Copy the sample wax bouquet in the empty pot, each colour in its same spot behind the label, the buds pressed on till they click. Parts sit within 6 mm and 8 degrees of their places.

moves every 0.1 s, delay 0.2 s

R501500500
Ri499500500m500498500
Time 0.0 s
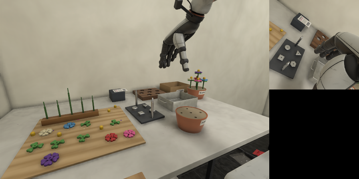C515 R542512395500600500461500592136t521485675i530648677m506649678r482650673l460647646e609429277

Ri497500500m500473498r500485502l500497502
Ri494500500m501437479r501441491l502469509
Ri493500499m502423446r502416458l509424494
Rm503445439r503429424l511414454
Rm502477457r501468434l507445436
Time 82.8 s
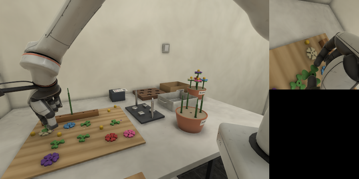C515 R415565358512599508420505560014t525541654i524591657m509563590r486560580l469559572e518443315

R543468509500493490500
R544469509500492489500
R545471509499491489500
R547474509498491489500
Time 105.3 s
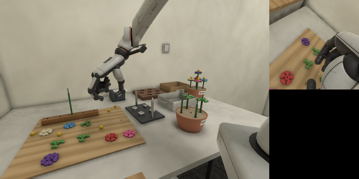C515 R468545373501600499414501450025t523534655i523600657m509562605r486557594l470556585e552426330

R454520487500496502500
R455524488500496502500
R457527488501497502500
R459529489501497502500
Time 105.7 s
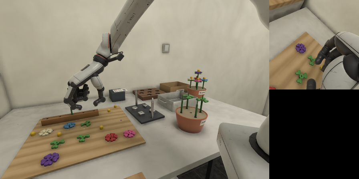C515 R447552367502600499417501444025t523534655i523600657m509562605r486557594l470556585e538434334

R461530489500497502500
R464530491500497502500
R469526492501497502500
R478518494501498503500
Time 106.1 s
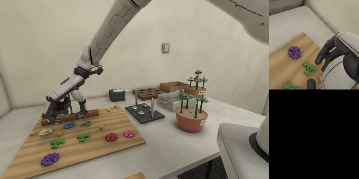C515 R428565361502600499420501440025t523534655i523600657m509562605r486557594l470556585e524448336

R486511496
R494505500
R499501501500500501500
hold
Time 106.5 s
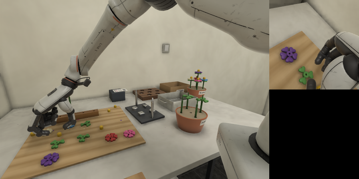C515 R418574358501600500422501437025t523534655i523600657m509562605r486557594l470556585e516458337

R501499500
hold
hold
hold
R502499501
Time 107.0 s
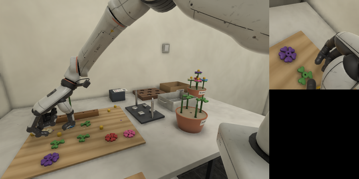C515 R417574358500600500422500437025t523534655i523600657m509562605r486557594l470556585e516458337

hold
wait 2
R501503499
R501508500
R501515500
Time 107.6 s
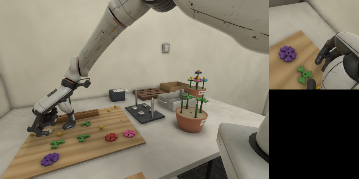C515 R418574359500600500422500437025t523534655i523600657m509562605r486557594l470556585e516458337

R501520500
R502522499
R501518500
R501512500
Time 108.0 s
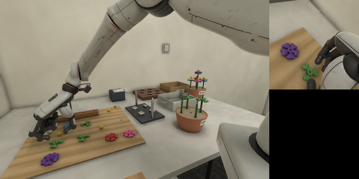C515 R418581358501600499422500437025t523534655i523600657m509562605r486557594l470556585e515462338

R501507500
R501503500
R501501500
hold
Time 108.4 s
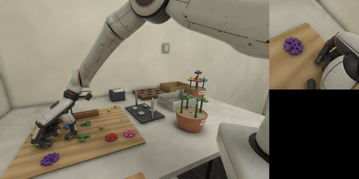C515 R418587358500600500422500437025t523534655i523600657m509562605r486557594l470556585e513465339

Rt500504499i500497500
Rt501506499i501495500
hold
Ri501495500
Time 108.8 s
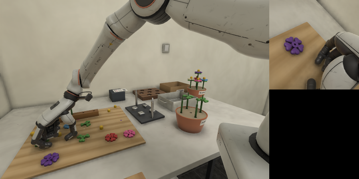C515 R418587359500600500422500437022t523536655i524598656m509562605r486557594l470556585e513465339

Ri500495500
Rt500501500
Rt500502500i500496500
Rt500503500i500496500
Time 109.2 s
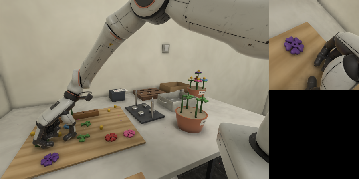C515 R418587359500600500422500437015t524540654i525591656m509562605r486557594l470556585e513465339

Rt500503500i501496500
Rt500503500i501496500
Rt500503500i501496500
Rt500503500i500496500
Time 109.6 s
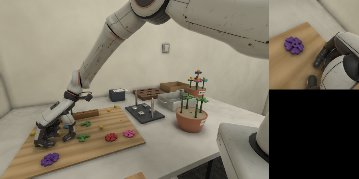C515 R418587359500600500422500437010t524543654i525588656m509562605r486557594l470556585e513465339

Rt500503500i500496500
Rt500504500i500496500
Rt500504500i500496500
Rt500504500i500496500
